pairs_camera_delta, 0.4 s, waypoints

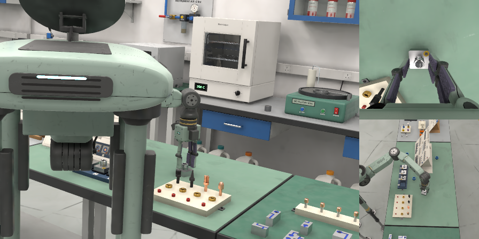R 21 163 1732, -7 97 22, 78 -9 62, 45. Base. Camera 584, 7 -97 -22

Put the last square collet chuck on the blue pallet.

position x=+0 y=+1 z=+0 grip=-31 | base forward=+0 left=+0 turn_left=+0.0
